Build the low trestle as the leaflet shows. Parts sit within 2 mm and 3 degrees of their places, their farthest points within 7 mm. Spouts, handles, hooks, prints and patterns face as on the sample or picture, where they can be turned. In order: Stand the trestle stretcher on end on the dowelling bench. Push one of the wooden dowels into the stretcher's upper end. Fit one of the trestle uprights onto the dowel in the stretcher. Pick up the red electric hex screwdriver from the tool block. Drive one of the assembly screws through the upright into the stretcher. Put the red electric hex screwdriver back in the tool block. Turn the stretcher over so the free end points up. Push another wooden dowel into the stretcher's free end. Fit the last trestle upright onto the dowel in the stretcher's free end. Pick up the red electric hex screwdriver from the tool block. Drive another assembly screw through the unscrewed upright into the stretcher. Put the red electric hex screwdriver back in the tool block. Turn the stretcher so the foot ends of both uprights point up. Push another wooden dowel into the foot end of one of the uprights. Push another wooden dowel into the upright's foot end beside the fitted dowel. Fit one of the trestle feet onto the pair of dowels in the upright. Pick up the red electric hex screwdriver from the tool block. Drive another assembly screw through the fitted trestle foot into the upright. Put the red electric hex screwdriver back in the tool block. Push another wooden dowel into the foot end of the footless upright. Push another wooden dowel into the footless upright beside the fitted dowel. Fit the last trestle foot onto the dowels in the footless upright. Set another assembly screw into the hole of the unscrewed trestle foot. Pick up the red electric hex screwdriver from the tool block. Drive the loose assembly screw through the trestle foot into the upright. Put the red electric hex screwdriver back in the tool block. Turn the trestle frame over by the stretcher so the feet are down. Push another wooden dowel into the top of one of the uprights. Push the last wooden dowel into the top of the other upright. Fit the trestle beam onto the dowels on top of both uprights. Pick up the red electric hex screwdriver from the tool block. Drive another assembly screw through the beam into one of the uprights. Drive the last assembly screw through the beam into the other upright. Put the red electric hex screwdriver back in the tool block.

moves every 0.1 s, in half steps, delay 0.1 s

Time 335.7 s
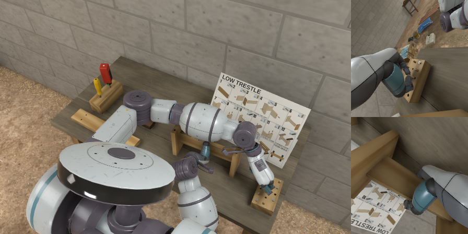C550 R523781450543484589506599515025t522529650i530581651m507566651e524818310 L573787395527596503460508591000t524454633i527430635m509446585e446731456

hold
hold
L498480501
L495456505500496500500e491470510
L479438518500482500500e470452522
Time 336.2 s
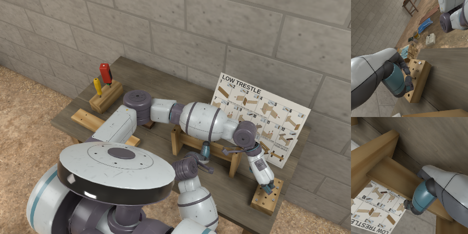C550 R523781450543484589506599515025t522529650i530581651m507566651e524818310 L573784395527596503460508591000t524454633i527430635m509446585e446728456

L464430530500470500500e446442528
L455424541500466500500e433436529
L455422541498464500500e434434525
L455426541498462500500
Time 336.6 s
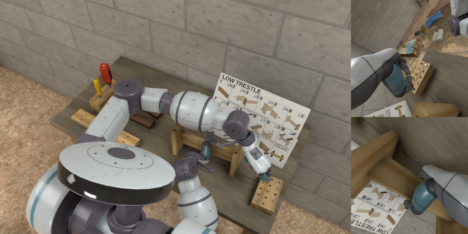C550 R523781450543484589506599515025t522529650i530581651m507566651e524818310 L565769403526596509441508580000t524454633i527430635m509446585e433715463

L455426541500462500500m500500499
L455430543500462500500t501497499i501503499
L452438544500464502500m500499498
L445456550500464502500m500499497e428458507
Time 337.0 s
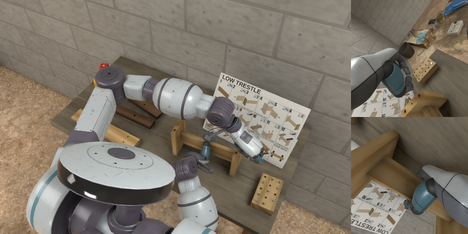C550 R523781450543484589506599515025t522529650i530581651m507566651e524818310 L555753412522596516420509560000t524454633i527430635m509446584e418703465

L439472555500462500500
Rt502543486 L436486561500462500500
L433496564500462502500
L431500566500462502500e423496496
